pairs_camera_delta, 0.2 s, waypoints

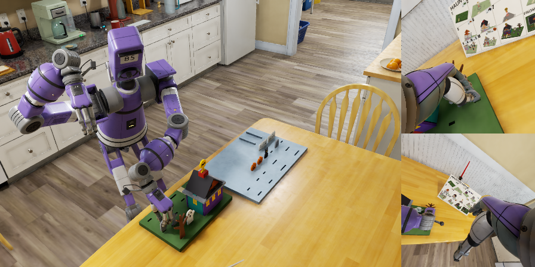R -382 -40 1206, 5 83 55, 43 48 -76, 96, tips 15 -12 123, 21 106 124, 4 106 125, -13 107 122. L -146 348 1369, 7 86 50, -81 -24 54, 1, tips 15 -38 124, 24 -54 125, 6 -55 125, -10 -43 56. Base. Camera 1111, -5 -83 -55

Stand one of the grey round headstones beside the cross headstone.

R: position x=+0 y=+0 z=+0 | L: position x=-1 y=+4 z=+3 rotation rx=+0.3 ry=-0.8 rz=+0.1 grip=-1 thumb thumb_x=+2 thumb_y=-14 thumb_z=-5 index index_x=-2 index_y=+8 index_z=-3 middle middle_x=+0 middle_y=+6 middle_z=-3 ring ring_x=+0 ring_y=+0 ring_z=+0 | base forward=+0 left=+0 turn_left=+0.0
